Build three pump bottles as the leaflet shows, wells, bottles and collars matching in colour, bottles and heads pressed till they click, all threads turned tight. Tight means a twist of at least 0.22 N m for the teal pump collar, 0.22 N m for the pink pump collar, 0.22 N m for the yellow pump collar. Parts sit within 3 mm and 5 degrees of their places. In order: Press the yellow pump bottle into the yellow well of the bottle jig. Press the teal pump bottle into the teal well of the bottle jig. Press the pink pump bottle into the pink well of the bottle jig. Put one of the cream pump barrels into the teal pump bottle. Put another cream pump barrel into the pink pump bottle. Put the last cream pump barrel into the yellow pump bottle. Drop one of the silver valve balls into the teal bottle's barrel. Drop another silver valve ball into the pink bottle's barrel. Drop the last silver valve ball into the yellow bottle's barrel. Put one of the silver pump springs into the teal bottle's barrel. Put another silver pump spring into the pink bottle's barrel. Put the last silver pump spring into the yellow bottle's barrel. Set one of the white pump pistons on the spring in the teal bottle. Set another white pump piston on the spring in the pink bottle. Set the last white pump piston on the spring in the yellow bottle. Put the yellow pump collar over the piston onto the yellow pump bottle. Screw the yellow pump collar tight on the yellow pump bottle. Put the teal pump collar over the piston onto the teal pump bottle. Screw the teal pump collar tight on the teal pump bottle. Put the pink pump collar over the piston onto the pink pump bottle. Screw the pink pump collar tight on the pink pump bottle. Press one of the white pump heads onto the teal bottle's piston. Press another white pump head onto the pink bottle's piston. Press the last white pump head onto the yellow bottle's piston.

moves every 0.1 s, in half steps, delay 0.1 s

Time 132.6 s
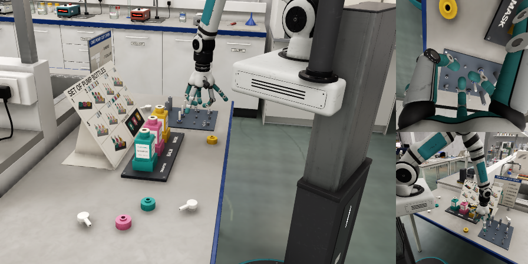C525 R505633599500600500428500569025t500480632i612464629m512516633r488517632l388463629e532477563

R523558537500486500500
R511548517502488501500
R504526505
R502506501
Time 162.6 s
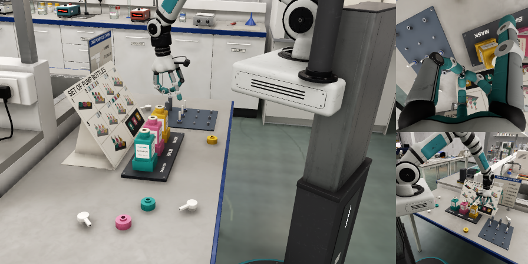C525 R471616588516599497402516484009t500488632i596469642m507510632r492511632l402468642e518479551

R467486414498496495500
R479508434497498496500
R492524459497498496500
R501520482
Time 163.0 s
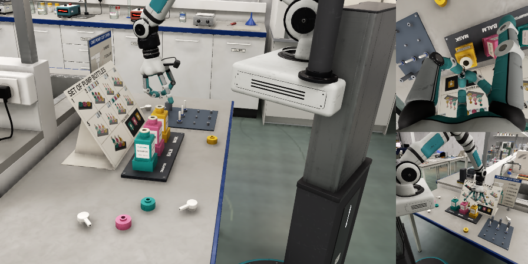C525 R465615572521598497404520482009t500488632i596469642m507510632r492511632l402468642e513477542

hold
R504498500
hold
hold
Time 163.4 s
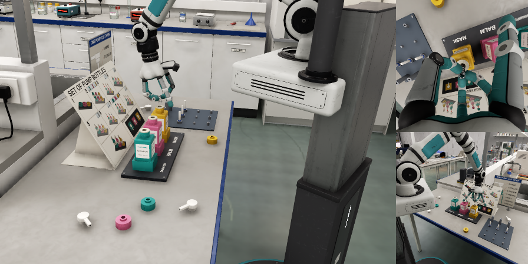C525 R465617570521598497404520482009t500488632i596469642m507510632r492511632l402468642e512479541

hold
R504498502
R505498503
hold
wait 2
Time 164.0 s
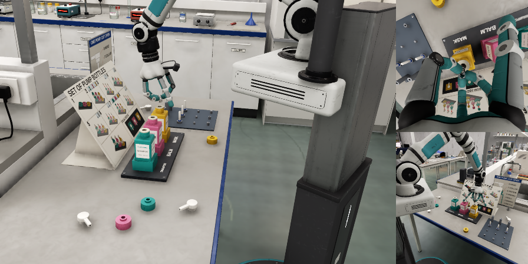C525 R465617571521598496404520482009t500488632i596469642m507510632r492511632l402468642e512479541

R500512500501500498500
R498522499
R498520499501500498500
R500512500
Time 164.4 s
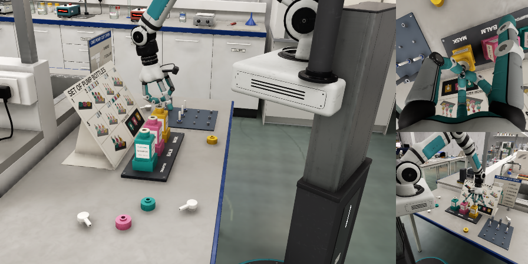C525 R465620570522597497404521482009t500488632i596469642m507510632r492511632l402468642e510481542

R502506501
R499502502499500502500
R500500500501500507500
R503500499502500513500
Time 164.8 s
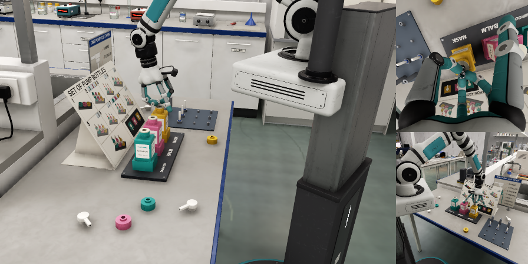C525 R464622571522598497404521482009t500488632i596469642m507510632r492511632l402468642e509483542

R507502499504500518500
R509504500505500521500m497495497
R509502500505500521500
R507504499503500520500
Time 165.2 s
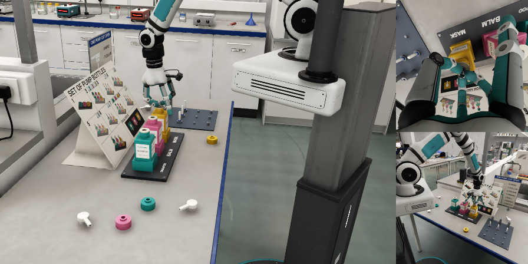C525 R465623571508600500402508482009t500488632i596469642m508510633r493511632l402468642e512479542

hold
hold
hold
hold
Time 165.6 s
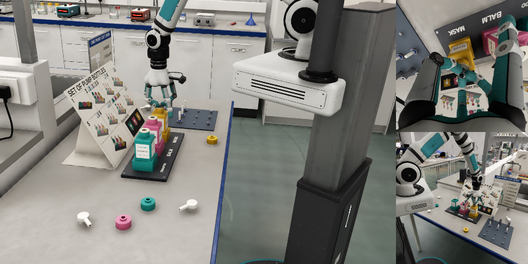C525 R465624570502600501402502482009t500488632i596469642m508510633r493511632l402468642e514476542

Rt500505496m497497497r502496497
Rt500502499m499499499r501499499l499500500
Rt500499500m501500500r500501500
Rm501500500
Rt500499500m500501500r499500500
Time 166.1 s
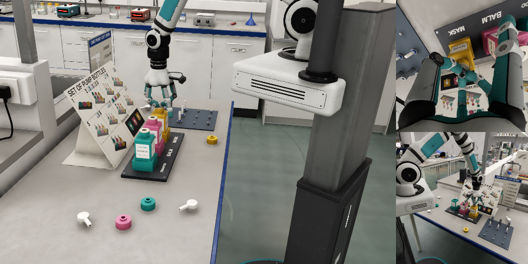C525 R465623570502600501402502482011t500487633i596469642m508510633r492512632l402469642e514476542

Rt500499499m500501499r499501499l501500501
Rt500497499m502503499r498502499
Rt500494500i505498496m504505500r497505500l496498497
Ri509497494m503504500r497504500l493497494
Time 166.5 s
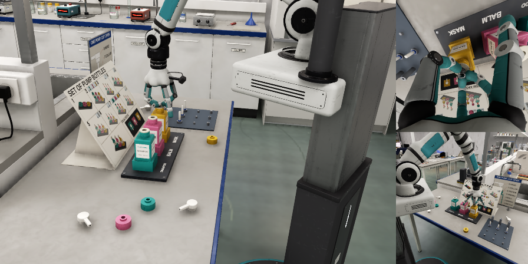C525 R465623570502600501402502482014t500485632i596469642m509512632r491513632l402468641e514476542

Rt500497501i513496490r498502501l488496491
Rm500501500l489497491
Ri508498493l492498493
hold
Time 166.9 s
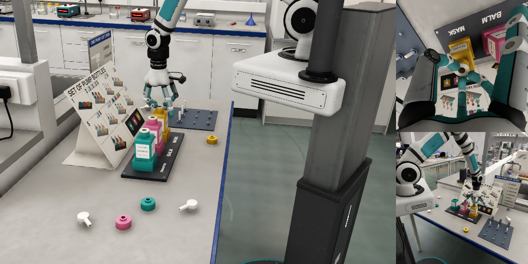C525 R465623570502600501402502482024t500480633i607465634m512516633r488516632l392465634e514476542

Ri503499497l497499498
R503492499i502499498
R503472499t500501500
R506454506499502502500
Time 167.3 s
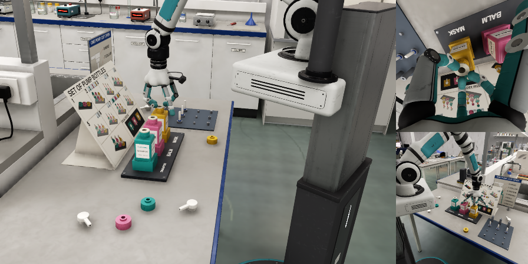C525 R465623570502600501402502482024t500480633i612464630m512516633r488516633l387464629e514476542

R516456529499506502500
R528470558500508500500
R533496577500510500500
R537520583500510500500
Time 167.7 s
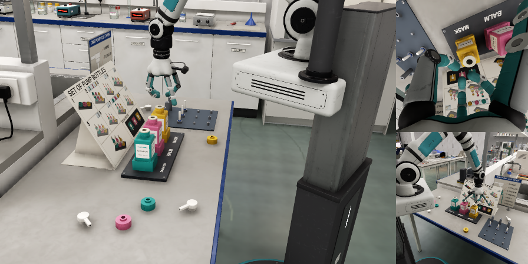C525 R468615577501600500401501486023t500481633i613463629m512516633r488516633l387463629e520471543

R537536583500510500500
R536542581501510503500
R537546579501510503500
R537548575500510500500
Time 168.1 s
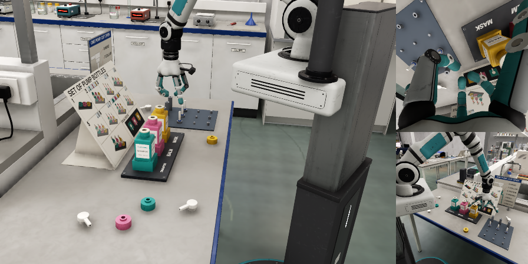C525 R474621593501600500400501493023t500481633i613463629m512516633r488516633l387463629e521478555

R532556567500510500500
R528560558502510501500
R519556540502508501500
R510546519502506501500
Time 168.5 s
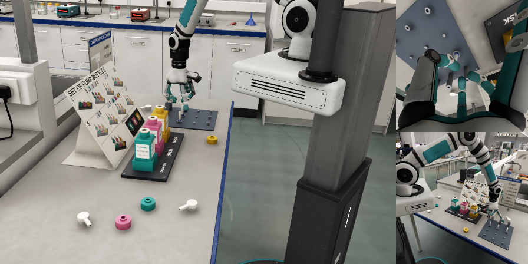C525 R481633609500600499400500501023t500481633i613463629m512516633r488516633l387463629e522490566

R504526505
hold
hold
R503498499
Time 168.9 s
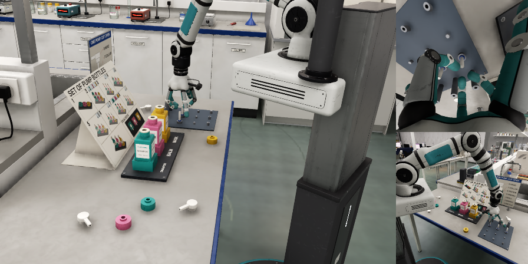C525 R482641614500600500400500504023t500481633i613463629m512516633r488516633l387463629e522495569

R502498501
R502508501
R502526501
R502538501
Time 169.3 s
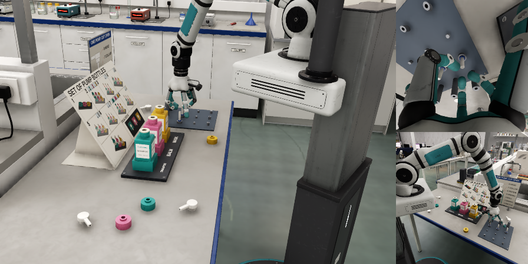C525 R482642614500600500400500504023t500481633i613463629m512516633r488516633l387463629e522496569

R500538500
R501534498
R503532499
R503524499
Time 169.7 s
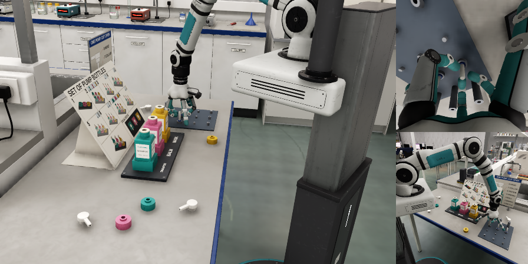C525 R482651614500600500400500504023t500481633i613463629m512516633r488516633l387463629e520503571

R503512499
hold
hold
Rt500504500m498497500r502497500
Rt500505500m497496500r503496500
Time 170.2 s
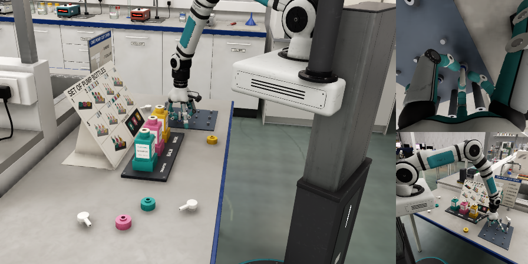C525 R482654614500600500400500504023t500481633i613463629m512516633r488516633l387463629e519506572

Rt500505500m497496500r503496500
Rt500505500m497496500r503496500
Rt500505500m497496500r503496500
Rt500505500m497496500r503496500
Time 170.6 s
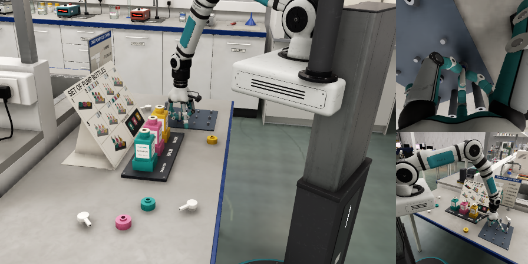C525 R482654614500600500400500504011t500487633i613463629m508511633r492511633l387463629e519506572

Rm498498500r503496500
Rt500504497i499500501m497497497r502497497
Rt500512489i495501504m493491490r506491490l505501504
Rt500518482i494502505m489485484r510486484l506502505
Rt500519481i494502505m489484483r511485484l506502505
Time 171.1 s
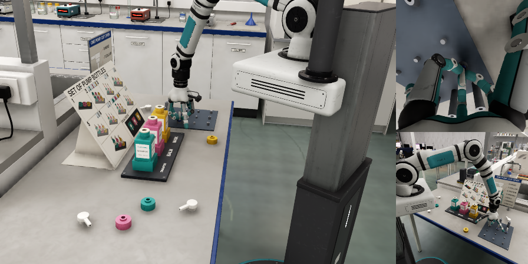C525 R482654614500600500400500504005t500490633i612464630m507509633r493509632l388464630e519506572

Ri494502505r512485484l506502505
Ri494502505l506502505
Ri494502504l506502504
Ri494502504l506502504
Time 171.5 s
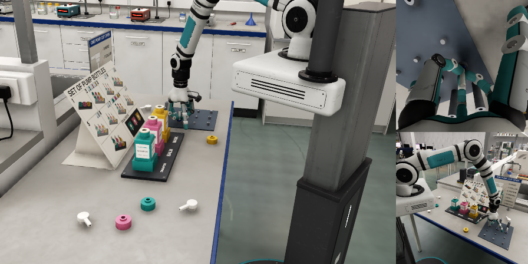C525 R482654614500600500400500504005t500491632i604466636m507509632r493508632l396466636e519506572

R502482496i494502504l506502504
R503454495501502498500i493502504l507502504
R506434476499506497500i493502504l507502504
R512430445497508496500i494502503l506502503
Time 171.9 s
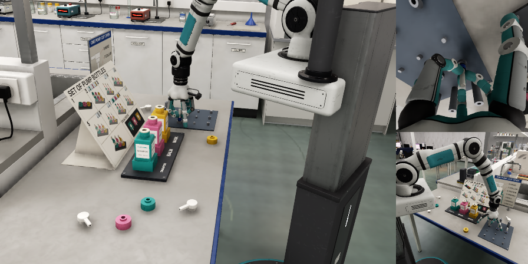C525 R483650613500600500400500505005t500491632i597468641m507509632r493508632l403468641e520502571

R517436418498510495500i495502503l505502503
R519444406498510495500
R519454401496510495500
R519462397496510495500
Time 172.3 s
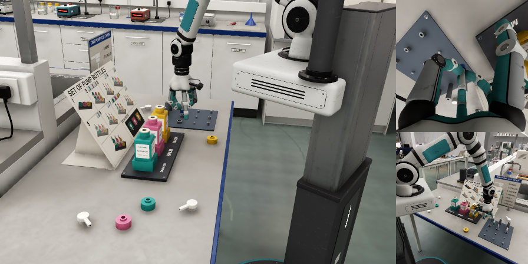C525 R485637600503600499401503511005t500491632i591470645m507509632r493508632l409470644e521485561

R515466397496510495500
R509464396496510495500
R499464397496512495500
R487464398496512495500
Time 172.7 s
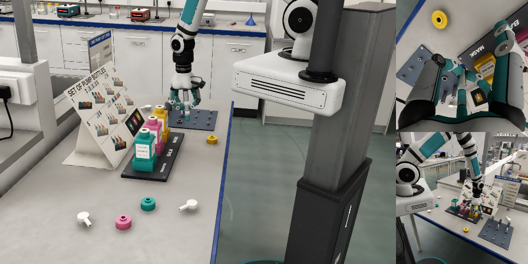C525 R489627574506600497402507520005t500491632i589471645m507509632r493508632l411471645e521474549

R476464401496510495500
R465464404496510495500
R454464409494510494500
R442464414495510497500
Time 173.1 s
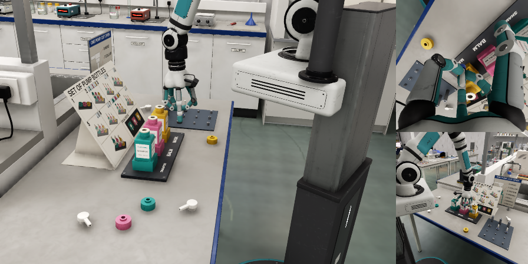C525 R484620552510599494405511528005t500491632i589471645m507509632r493508632l411471645e520467535

R435468417495510497500
R432470420495510497500
R429476421495510497500r513486484
R430486419495510497500
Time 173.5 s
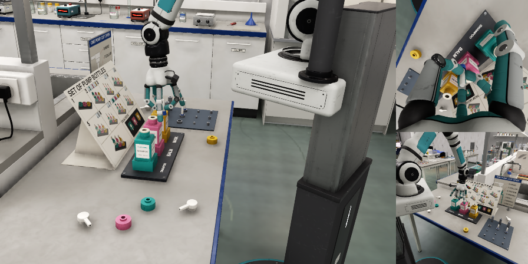C525 R470613533512599491407515535005t500491632i589471645m507509632r493508632l411471645e517466524

R447504430495510497500
R468526451495508497500
R485528474
R499514490497502501500
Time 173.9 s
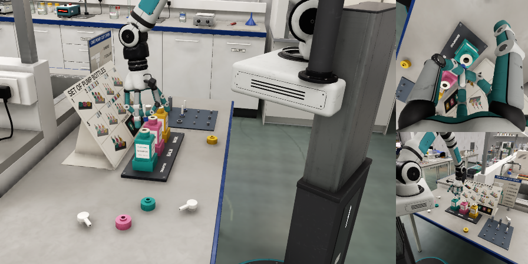C525 R458614518514598487411518541005t500491632i589471645m507509632r494509632l411471645e510471517

R503500499
hold
hold
R504508502499500502500
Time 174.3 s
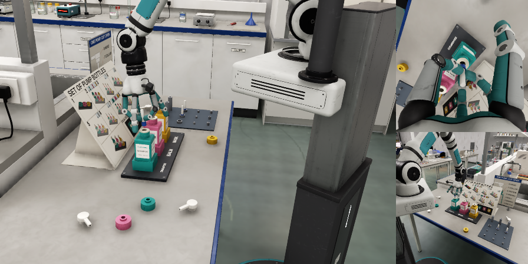C525 R457616516514598486411519542005t500491632i589471645m507509632r494509632l411471645e509472517

R505516503
R504516502
R502512501
R502506501
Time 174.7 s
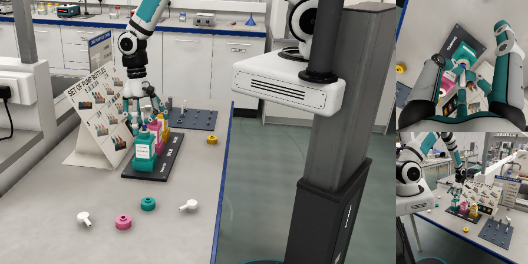C525 R457619517514598486411519542005t500491632i589471645m507509632r494509632l411471645e508474517

R501502503
R503500504504500505500
R504502500509500509500
R505502496513500514500
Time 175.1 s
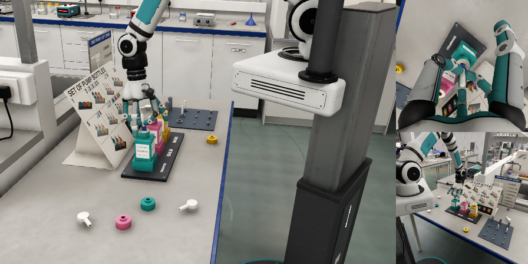C525 R457620517513598487411517542005t500491632i589471645m507509632r494509632l411471645e507474517

R506504497517500516500
R506504497513500514500
R505504496510500510500
R504502497506500506500
